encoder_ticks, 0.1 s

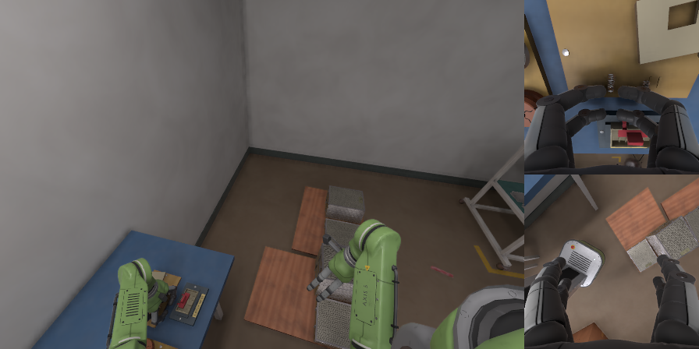R joints 26 -39 61 96 130 153 155, 367 -277 1012, 14 17 -97, 52 -85 -7, 126, tips 18 -74 147, 18 74 147, -18 74 147, -18 -74 147. L joints 14 -18 65 29 154 94 -69, 449 279 812, -3 -5 -100, 90 -44 0, 14, tips 18 15 131, 18 -15 131, -18 -15 131, -18 15 131. Torso joints 831. Base. Camera 115 -16 1687, 74 -14 -65, -19 -98 0
2347,1607,2742,3143,3526,3783,3815,126,18,-74,147,18,74,147,-18,74,147,-18,-74,147,2208,1847,2789,2379,3802,3117,1263,14,18,15,131,18,-15,131,-18,-15,131,-18,15,131,831,0,0,2048

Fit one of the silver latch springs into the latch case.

2346,1607,2742,3143,3526,3783,3816,126,18,-74,147,18,74,147,-18,74,147,-18,-74,147,2207,1849,2783,2379,3804,3111,1266,15,18,15,131,18,-15,131,-18,-15,131,-18,15,131,831,0,0,2048
